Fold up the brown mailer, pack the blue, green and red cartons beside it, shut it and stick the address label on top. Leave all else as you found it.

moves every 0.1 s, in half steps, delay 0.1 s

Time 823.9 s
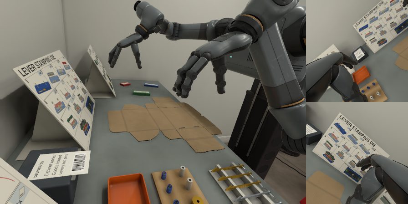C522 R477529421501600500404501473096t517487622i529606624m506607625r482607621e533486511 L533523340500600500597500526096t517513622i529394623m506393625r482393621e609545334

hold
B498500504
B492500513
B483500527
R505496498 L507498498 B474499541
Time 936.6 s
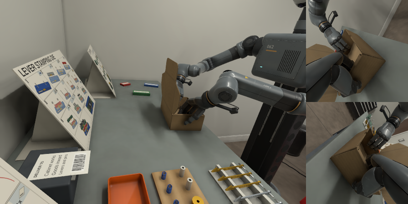C522 R538582454455589493514499401005t517538621i525559623m506559624r486561620e610533548 L548579399456589491514498401005t514464621i524443623m506442623r486442620e656535370

R500506500t500499500i500501500m500501500r500502500 L497520501t500501500i500499500m500498500r500498500
R501500498t500499500i500502500m500502500r500503500 L498502499t501501500i500498500m500497500r500497500
R503490499t500498500i500502500m500503500r500503500 L501490498t501501499i500497500m500497500r500497500
R502470501t500492500i501507501m500507500r499506500 L503472499t501506500i501492501m500493501r499492500
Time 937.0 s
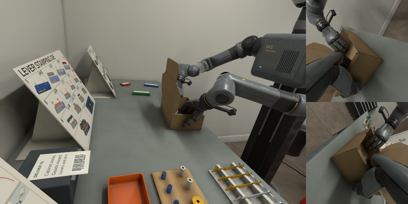C522 R538582454456590494514500401010t516535622i525561623m506562624r486563620e610533549 L547581399457590492514497401010t515467622i525441623m506440622r486439620e655535371

R503450503t501483501i501514502m500512501r499511501 L505452498t501515501i501485501m500487501r499486501
R509430505499504502500t501480502i502519502m500515501r499515501 L510432495501496503500t501519502i502481502m500482502r498482501
R516424508500508500500t500480502i502520501m500516501r499517501 L520422493504492501500t501517501i502483501m500484501r499487501e518486469
R514432518498518489500t500481501i502520500m500517500r498518500 L532430484509484488500t501511501m500489501r499490500
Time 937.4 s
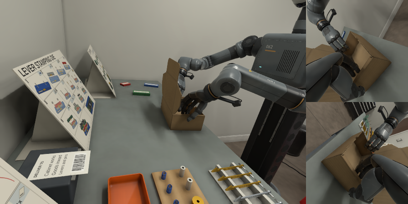C522 R540568455456589495511499401048t517515624i527581625m506578625r485579621e609529552 L549567399456590492517499401047t516485623i526421625m506422624r485421621e657533366

R508448529497526473500t500487500i501512500m500513500 L540446475513476473500
R499464536497532463500i500504500 L540462468515470461500i500499500
R494474538495534457500 L539472466516468457500
R492478542495536457500 L542476463516466459500
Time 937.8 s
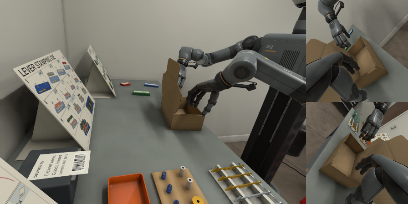C522 R541560463478598500488497401072t517503624i528592625m506591625r483591621e608525555 L559558393481598495537502407057t517490624i527417625m506417625r484416621e659529362

R494478545496538460500m500501500 L550478459514464463500
R495482552496544473500 L562486449509456476500
R493490557497550486500 L574494441504448489500
R483496560500554496500 L581496439501444498500
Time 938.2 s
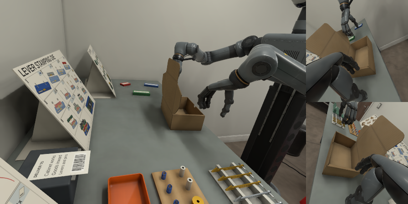C522 R540556474499600500456500410073t517502624i528591625m506591625r483591621e611522559 L572555382500600500565500424057t517490624i527417625m506417625r484416621e671530355

R468498556500554500500 L583494440500442500500
R432506549500552500500 L581496439501442498500
R398516542500548500500 L579496438501442498500
R379520535500546500500 L576492437500442500500
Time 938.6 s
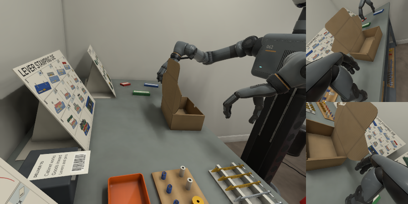C522 R526557485500600500426500433073t517502624i528591625m506591625r483591621e611523559 L590553370500600500591500458057t517490624i527417625m506417625r484416621e696531350

R378522534500546500500 L572488440500446500500
R391526539499550502500 L558490456501458498500
R405530547501552503500 L537494471501472498500
R415534549501552503500 L516498485
